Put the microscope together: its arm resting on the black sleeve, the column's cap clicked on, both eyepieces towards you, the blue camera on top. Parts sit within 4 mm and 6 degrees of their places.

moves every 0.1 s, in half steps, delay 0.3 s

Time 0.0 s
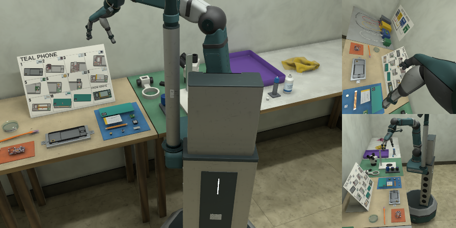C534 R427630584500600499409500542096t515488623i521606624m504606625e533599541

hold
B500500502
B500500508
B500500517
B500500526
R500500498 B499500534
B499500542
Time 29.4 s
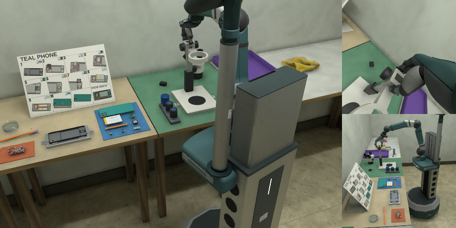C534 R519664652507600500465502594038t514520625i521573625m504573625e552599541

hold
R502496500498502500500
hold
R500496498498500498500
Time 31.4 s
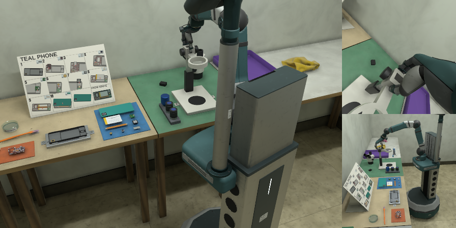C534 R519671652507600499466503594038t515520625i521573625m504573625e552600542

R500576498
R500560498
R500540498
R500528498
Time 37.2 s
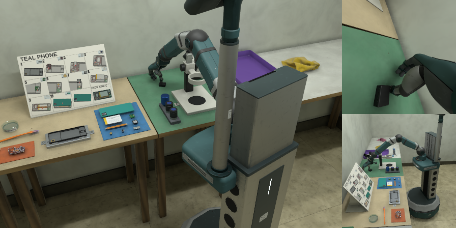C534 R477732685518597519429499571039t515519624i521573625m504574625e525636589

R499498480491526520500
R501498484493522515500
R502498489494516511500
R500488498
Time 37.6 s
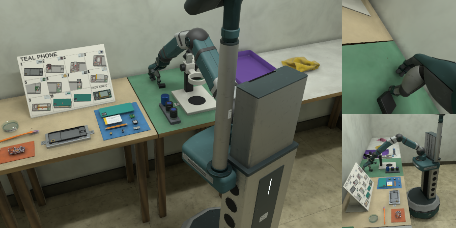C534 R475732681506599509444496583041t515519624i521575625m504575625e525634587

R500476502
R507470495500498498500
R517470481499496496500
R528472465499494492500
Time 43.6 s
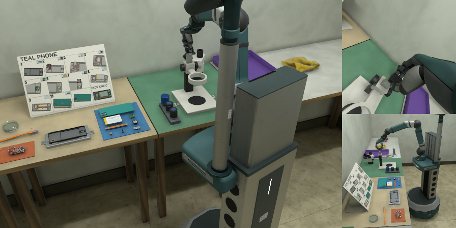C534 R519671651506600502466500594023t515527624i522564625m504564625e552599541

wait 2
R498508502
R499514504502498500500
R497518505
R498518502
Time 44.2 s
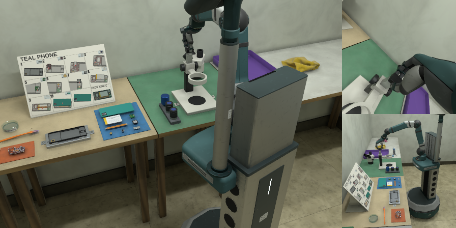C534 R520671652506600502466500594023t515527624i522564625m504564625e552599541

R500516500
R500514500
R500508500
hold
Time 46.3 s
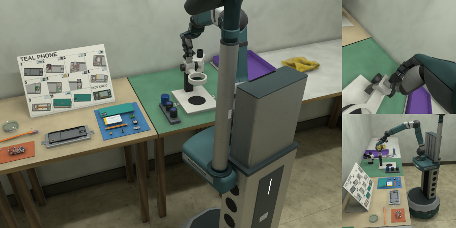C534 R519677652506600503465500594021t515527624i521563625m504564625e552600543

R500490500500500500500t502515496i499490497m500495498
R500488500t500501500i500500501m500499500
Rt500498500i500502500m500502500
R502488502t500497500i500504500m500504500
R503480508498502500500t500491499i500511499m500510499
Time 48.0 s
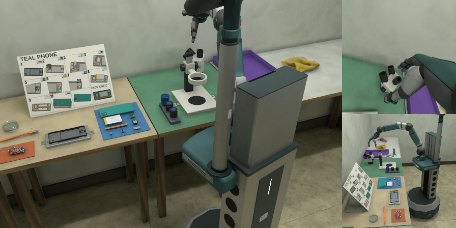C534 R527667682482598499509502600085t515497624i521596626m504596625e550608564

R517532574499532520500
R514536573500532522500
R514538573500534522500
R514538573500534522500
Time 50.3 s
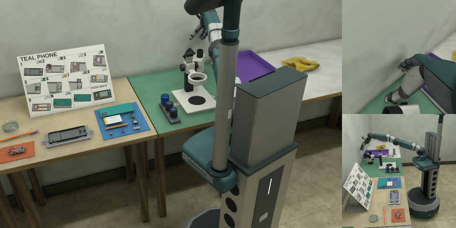C534 R535686727447582520565524572085t515497624i521596626m504596625e551655606

R499560496
R497546492
R492524489502496498500
R485506486501490496500
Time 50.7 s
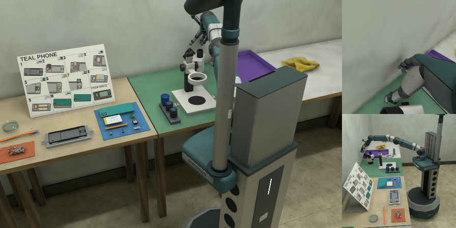C534 R535696727447582520565524572085t515497624i521596626m504596625e551652604

R471496485500482490500
R460494482502476486500t499499500
R454494478501470484500
R454494471501468482500
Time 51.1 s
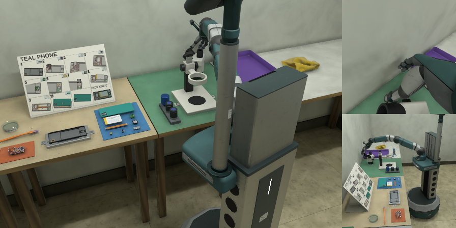C534 R533703725447583519563523574083t516498624i521596626m504596625e551648603

R456494467501468482500t498497500
R459494464503468481500
R463492460503468481500
R464494457503466479500t497497499
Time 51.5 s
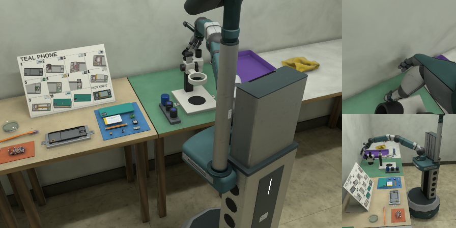C534 R525702720454588510549515586082t516499625i521596626m504596625e548644601

R472494454503468479500
R477496451503468481500
R481494448503468481500
R485496448503468479500t497498499
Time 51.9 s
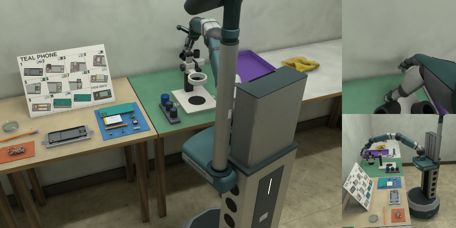C534 R518701712466594503530508595084t516498625i521596626m504596625e545636596

R491496447503468479500
R497498446505468479500
R503498447505470479500
R508498450503472479500
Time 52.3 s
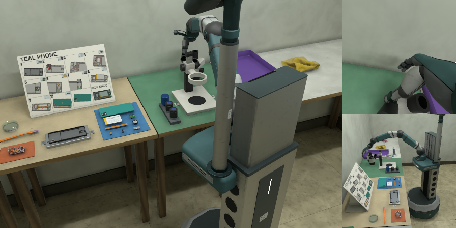C534 R515700702479598499508503600084t516497624i521596626m504596625e544628589

R509498460501476484500
R509498472502482487500t497499500
R502486486501490494500
R495472495t497500500
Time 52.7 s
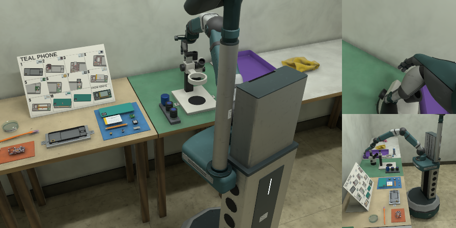C534 R516699691494600500487500599085t515496624i521596626m504596625e544620581

R494460499t499501500
R500454500t502501500
R516458501498502500500
R535468502496506501500
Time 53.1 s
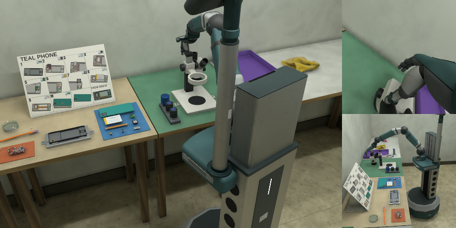C534 R517697687500600500479500598086t513496624i521596626m504596625e545617578

R560486504494512501500
R578500505494516501500
R574508506494514501500
R554506505496510501500
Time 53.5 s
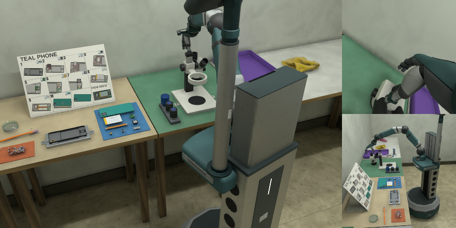C534 R520689687500600499481501598085t515497624i521596626m504596625e546615576

R527504502498506500500
R512500500498502500500
hold
hold
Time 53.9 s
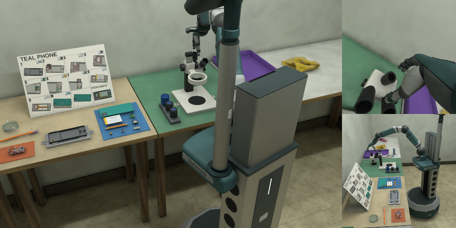C534 R533689688499600495490505599085t515497624i521596626m504596625e550615577

hold
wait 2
R500488512502500500500
R501476528
R500470557504500499500
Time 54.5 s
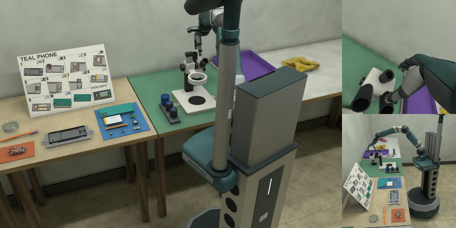C534 R535689688499600494491505599085t515497624i521596626m504596625e551615577

R499476579504500499500
R499498589506500499500
R500520585506498499500
R498530561
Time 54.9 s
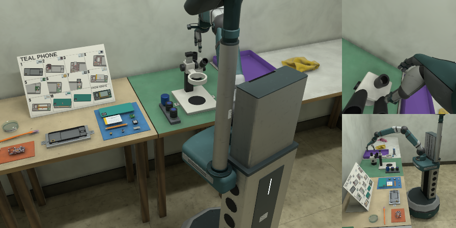C534 R535685694499600496491504600085t515497624i521596626m504596625e551619581

R498530537504500499500
R499516516
R501506506
R500500500502500500500
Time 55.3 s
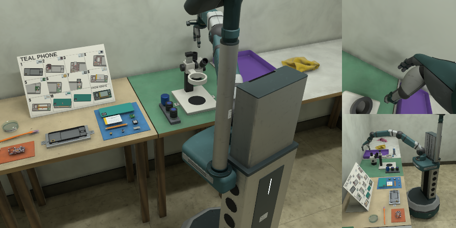C534 R534687711500600498490502600085t515497624i521596626m504596625e550634595

hold
hold
R502500502
hold
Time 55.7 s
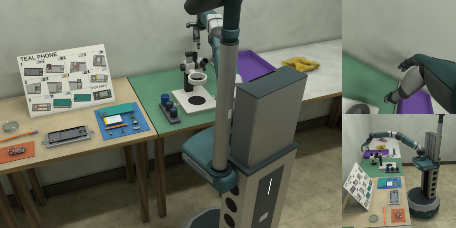C534 R534690713500600500490500600085t515497624i521596626m504596625e549636596

hold
hold
R500514500
R502530502
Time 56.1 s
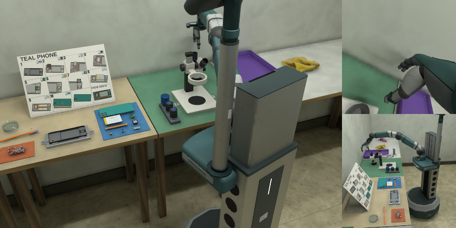C534 R535690713500600500490500600085t515497624i521596626m504596625e550636596

R502548502
R502556500
R500560498
R500554498
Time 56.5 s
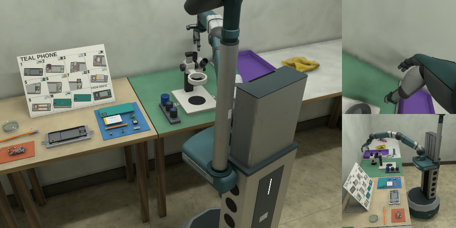C534 R535694713500600500490500600085t515497624i521596626m504596625e550637596

R503536493
R508514488500502500500
R507490493
R500476500500500500500
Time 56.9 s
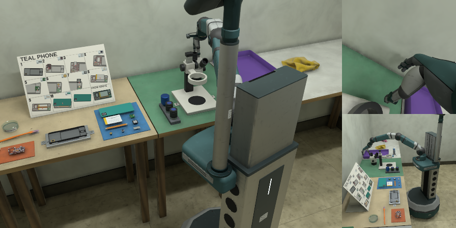C534 R535705713500600500490500600085t515497624i521596626m504596625e550638597

R497464505
R498458502
R500456500
R498456498
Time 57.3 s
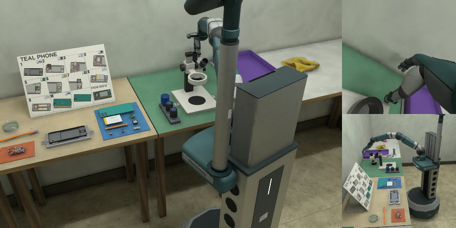C534 R536703712500600500491500600084t515497624i521596626m504596625e550636596

R489450498500498500500
R479444495500496498500
R454446490500492498500
R432458483500490500500
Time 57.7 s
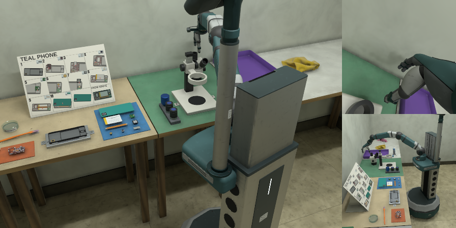C534 R535694712500600500491500600084t515497624i521596626m504596625e550635595

R422488481500490500500
R430516484500490500500
R449530488500492500500
R468528493
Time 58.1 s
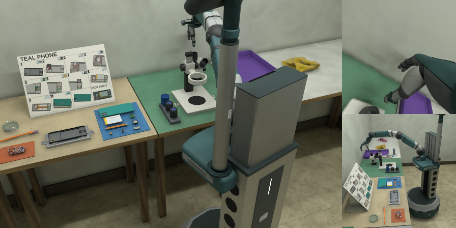C534 R525684709500600500485500599084t515497624i521596626m504596625e547633594

R485516496
hold
R496500499500500500500
hold
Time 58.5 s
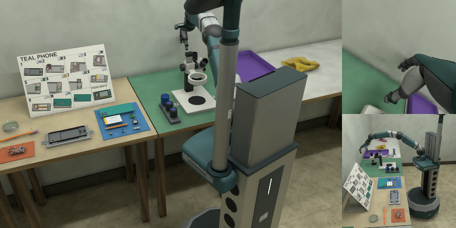C534 R516689707500600500480500598084t515497624i521596626m504596625e543633593

hold
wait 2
R511494502500502500500
R526486508500504500500
R547482514500508500500
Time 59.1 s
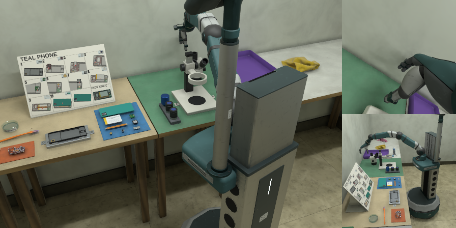C534 R515690707500600500480500598084t515497624i521596626m504596625e543633593

R562486518500510500500
R568498519500510500500
R566510517500510500500
R549516514
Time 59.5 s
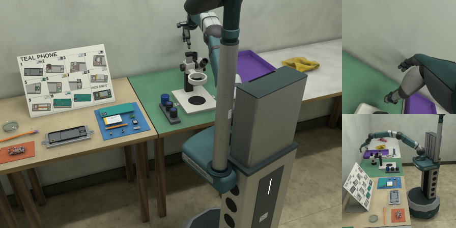C534 R522687709500600500484500599084t515497624i521596626m504596625e544633593

R532516509500504500500
R515510504
R508502501
R504500499500500500500
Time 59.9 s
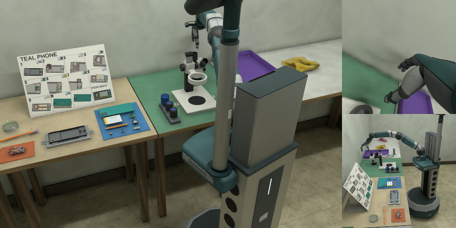C534 R533689712500600500490500599084t515497624i521596626m504596625e549635596

hold
hold
hold
hold
R500512502
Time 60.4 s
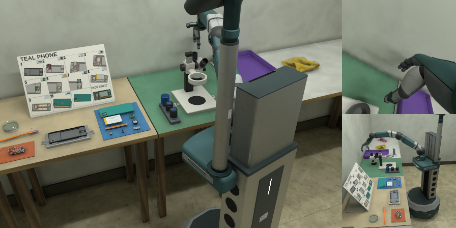C534 R535690712500600500490500600084t515497624i521596626m504596625e550636596

R500530502
R502548500
R500556498
R500558498
R500554498
R503536493
